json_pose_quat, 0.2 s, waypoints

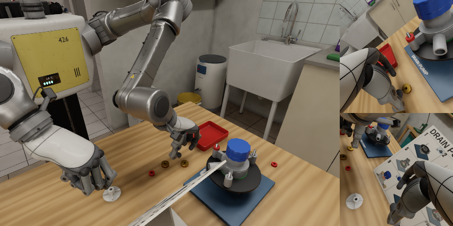R 600 -178 132, 0 0 -100, 90 43 0, 22, tips 15 24 122, 17 77 123, 7 47 80, -11 44 71. L 642 98 49, 0 0 -100, -15 -99 0, 20, tips 16 -25 122, 17 -77 123, 7 -47 79, -11 -43 71. Base. Camera 899 -278 477, -55 65 -53, 76 65 0
{"right": {"position": [0.600, -0.178, 0.132], "rotation": [0.000, 0.534, 0.846, 0.001], "gripper": 0.022, "thumb": [0.015, 0.024, 0.122], "index": [0.017, 0.077, 0.123], "middle": [0.007, 0.047, 0.080], "ring": [-0.011, 0.044, 0.071]}, "left": {"position": [0.642, 0.098, 0.049], "rotation": [0.000, -0.997, 0.074, -0.002], "gripper": 0.020, "thumb": [0.016, -0.025, 0.122], "index": [0.017, -0.077, 0.123], "middle": [0.007, -0.047, 0.079], "ring": [-0.011, -0.043, 0.071]}, "base": [0.000, 0.000, 0.000]}

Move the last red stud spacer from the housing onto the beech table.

{"right": {"thumb": [0.016, 0.024, 0.122], "ring": [-0.010, 0.044, 0.070]}, "left": {"position": [0.651, 0.099, 0.082], "rotation": [0.000, -0.997, 0.073, 0.000], "gripper": 0.006, "thumb": [0.016, -0.033, 0.121], "index": [0.018, -0.070, 0.122], "middle": [0.007, -0.047, 0.078], "ring": [-0.011, -0.044, 0.070]}}
